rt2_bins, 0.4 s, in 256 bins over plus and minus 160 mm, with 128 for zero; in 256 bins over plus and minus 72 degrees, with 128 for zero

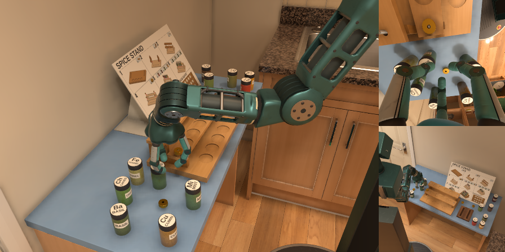R 530 -26 105, -1 0 -100, -50 87 0, 34, tips 0 -25 152, 22 12 152, -22 12 152. Base. Camera 446 626 680, 3 -82 -57, -100 -2 -3

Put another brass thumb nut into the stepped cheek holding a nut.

0 136 156 126 128 128 154 197 128 128 128 128 128 128 128 128 128 128 128 128
